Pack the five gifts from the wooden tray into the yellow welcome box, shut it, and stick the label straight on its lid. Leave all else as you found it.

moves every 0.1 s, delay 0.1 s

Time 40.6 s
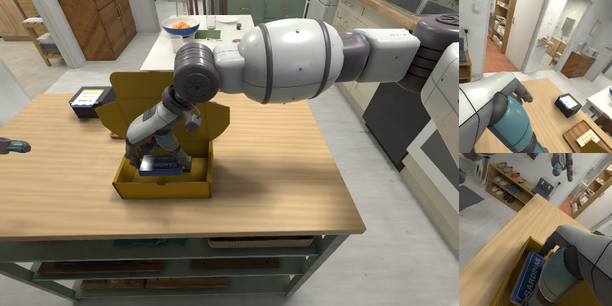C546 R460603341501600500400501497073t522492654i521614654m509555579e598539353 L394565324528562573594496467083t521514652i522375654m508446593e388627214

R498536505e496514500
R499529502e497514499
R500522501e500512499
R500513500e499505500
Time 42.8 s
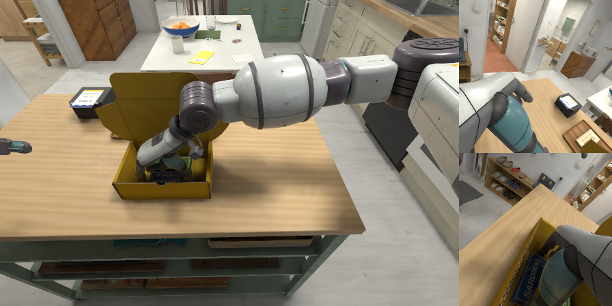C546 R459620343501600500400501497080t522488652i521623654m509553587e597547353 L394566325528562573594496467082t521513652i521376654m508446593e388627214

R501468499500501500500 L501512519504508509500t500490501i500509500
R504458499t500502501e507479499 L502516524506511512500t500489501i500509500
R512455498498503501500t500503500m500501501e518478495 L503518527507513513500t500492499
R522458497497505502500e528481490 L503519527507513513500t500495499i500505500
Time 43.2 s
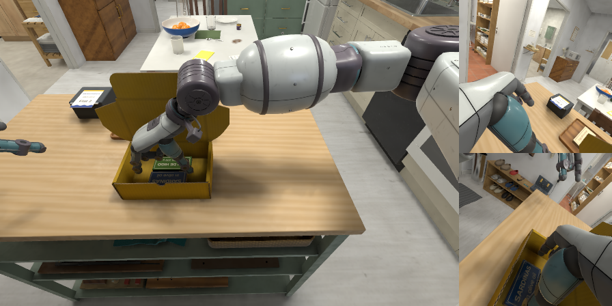C546 R460606343501600500400501498078t521490653i521624654m509554592e598542353 L395572333529563572588512455063t522500654i522388655m508446593e389629208

R532465496496508503500t500501500e539487484 L503518528507513513500t500494499i500505500
R538469495496509504500e547490478 L503518528507513514500t500496500
R541472494495510504500 L503517527507513514500t500496500
R541472494495510504500 L503517526507513513500t500499500
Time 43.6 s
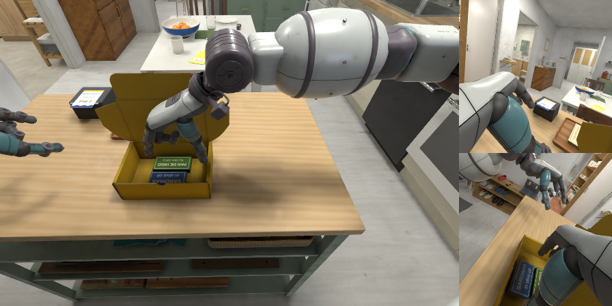C546 R473592341495600495401496510077t521492653i521624654m509555593e614536346 L396580345530563572573533441054t522494653i522394655m508446593e389629202

R541473494494510503500 L503517526506513513500t500494500i500506500m500500499
R540472495494510503500 L503514527506513513500t500499500i500501500m501500500
R540473499494511504500 L503512527505514513500
R540473505495512505500 L504512526505514513500t500499500m500500501
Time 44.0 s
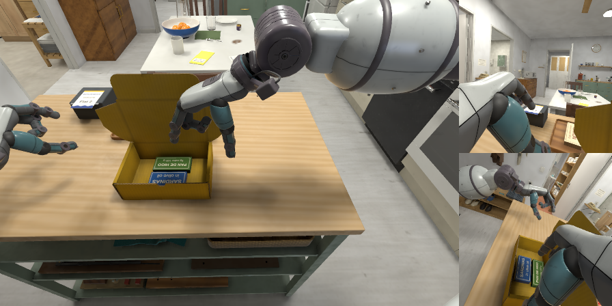C546 R490580338489599489404492526077t522492653i521624654m509555593e634534334 L398587357532563571553550432049t522490653i522397655m509446592e384625201

R538474513495513505500 L504509525505514513500
R534476521494515505500 L504508524504514513500
R528481531494515505500 L504507524503514513500
R521486538495515505500 L505506524503514513500
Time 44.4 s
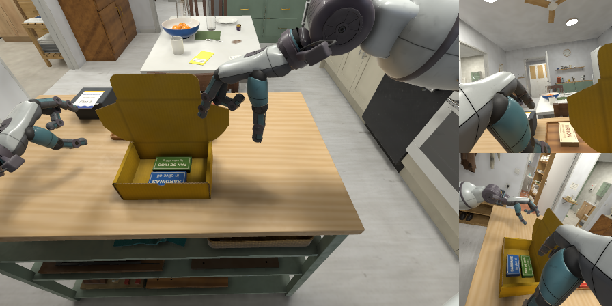C546 R503571343479597485410487543077t522492653i521624654m509555593e650534318 L400591366533565568531561427049t522490653i522395655m508446593e373613204

R514490544496515505500 L505504523503514514500
R509493547497514504500 L505501522502514514500
R504497548497513504500e496498506 L505499521501514513500
R501499548497513504500e493497509 L505498521501514513500
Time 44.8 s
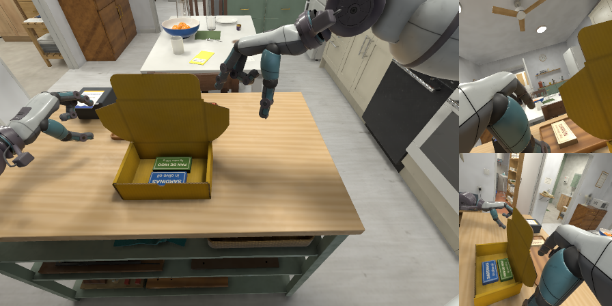C546 R510565363469594484424485563077t521492653i521624654m509555593e654534314 L402593376533570563499567426049t522489653i522395655m508446593e361595212

R500502549498513504500 L506497520500514514500
R498505549498514504500 L508495519500514514500
R497509548497514504500 L510495518500514514500
R496513547497515504500 L509498517500514514500
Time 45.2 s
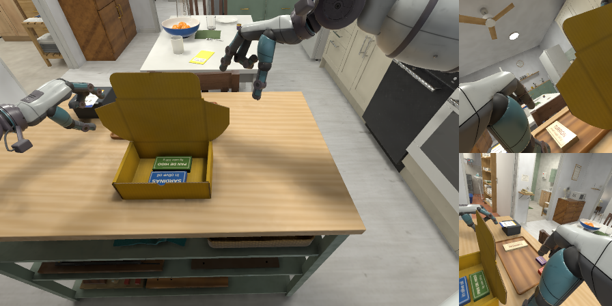C546 R509565384460591486439485578077t522492653i521624654m509555593e650533318 L405591384530576557471565429049t522489653i522395655m508446593e358584224

R494518545497515503500 L509499517500515513500
R492522543497515503500e485502516 L508500516501515513500
R490526540496515504500 L508502515501514513500
R490530537496515504500 L508502515500514514500
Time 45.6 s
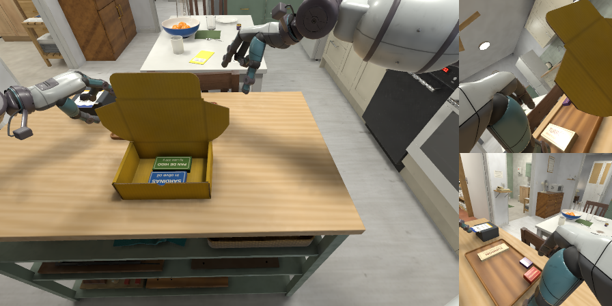C546 R506573403453588490457488590077t521492653i521624654m509555593e644535325 L409592391527581552445557439049t522489653i522395655m508446593e363584238

R489535534496515503500 L509504514500514514500
R488537532495515503500 L509503514500514513500
R487539530495515503500 L508505513500514513500
R487539528496515503500e478512517 L508506513500514514500
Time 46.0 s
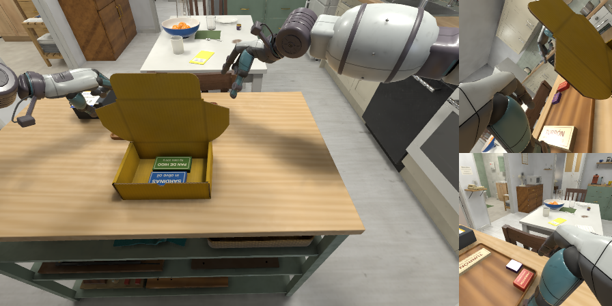C546 R502587417447585493478494597077t522492653i521624654m509555593e635539332 L412594396521586547424545453049t522489653i522395655m508446593e368581251

R487537525496514503500e478512516 L508506512500514514500e512484529
R488533522496512503500e479513514 L509506511500515513500e513483528
R491525516497509502500 L508506511500515513500e514482526
R495516510499505501500 L509509510500514513500
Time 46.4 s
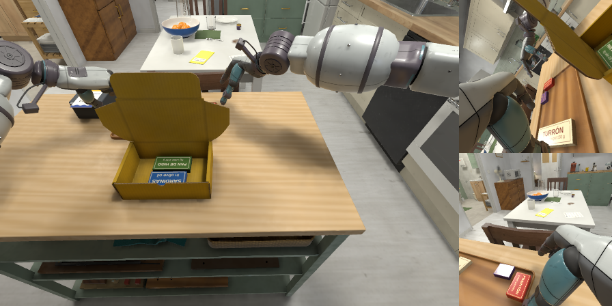C546 R497601427443582497496500600077t522492653i521624654m509555593e627544338 L415596401514589544408528472049t522489653i522395655m508446593e373575263

R497507504500503500500 L509507510500514513500
L509508510500514513500
L508507510500514513500
L508507509500513512500
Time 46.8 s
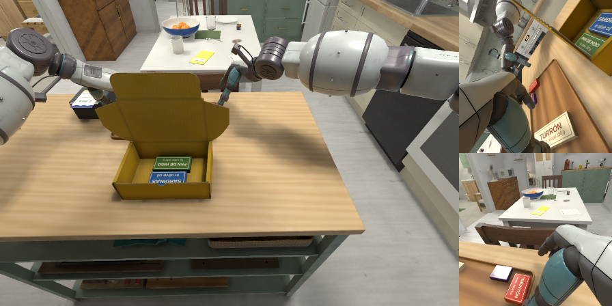C546 R496604429442582499500501600077t522492653i521624654m509555593e624546340 L418600405507590543401513490049t522489653i522395655m508446593e380569274

L506505507500510509500
L504504504500506506500
L501501502
hold
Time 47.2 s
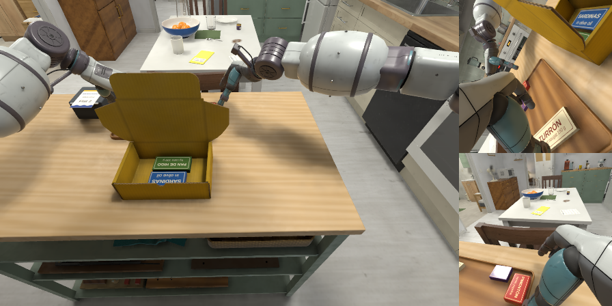C546 R496604429442582499500501600077t522492653i521624654m509555593e624546340 L421602408502591542400499505049t522489653i522395655m508446593e385565281

hold
hold
L501505504
L501511508
L503520516
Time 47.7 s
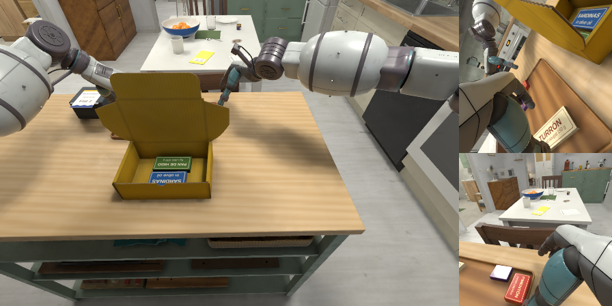C546 R496604429442582499500501600077t522492653i521624654m509555593e624546340 L420602408501591542400499505049t522489653i522395655m508446593e386565282

L503527521
L503530519
L502529513
L500524506e509504505
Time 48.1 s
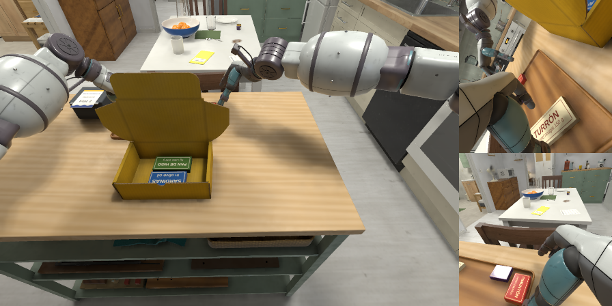C546 R496604429443582499500501600077t522492653i521624654m509555593e624546340 L422611415502591542400500505049t522489653i522395655m508446593e395566288

L500519502
L499513500
L501509500
L500505500500500501500i500499500
